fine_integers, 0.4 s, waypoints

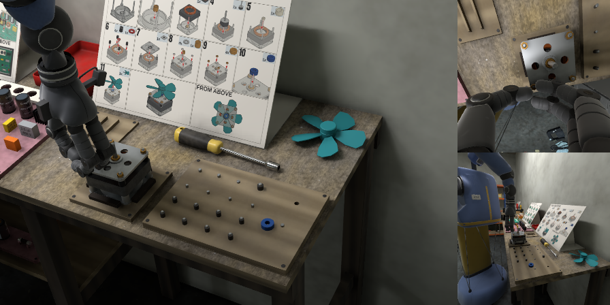R 555 -9 66, -1 0 -100, 67 -75 0, 0, tips 0 -13 159, 15 12 161, -15 7 158. Camera 787 -917 766, 2 79 -62, 99 -9 -7
55547,-891,6578,-29352,-11194,106,0,0,-1313,15903,1517,1185,16060,-1517,677,15820

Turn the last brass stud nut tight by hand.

55385,-288,6554,-31461,761,126,0,0,-521,15395,1517,482,15659,-1517,419,15689
